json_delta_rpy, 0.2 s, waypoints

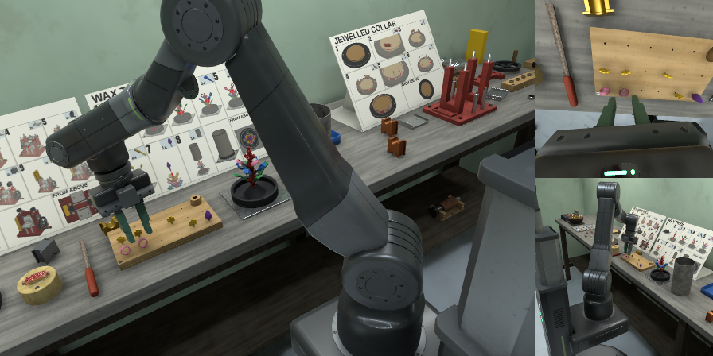R 433 320 64, -17 -3 -98, 19 -98 0, 28. Base. Camera -280 338 584, 76 -35 -54, -47 -88 -10

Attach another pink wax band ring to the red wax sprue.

{"arm": {"position": {"x": 0.5, "y": -0.2, "z": -4.8}}, "base": {"forward": 0.0, "left": 0.1, "turn_left": 0.0}}
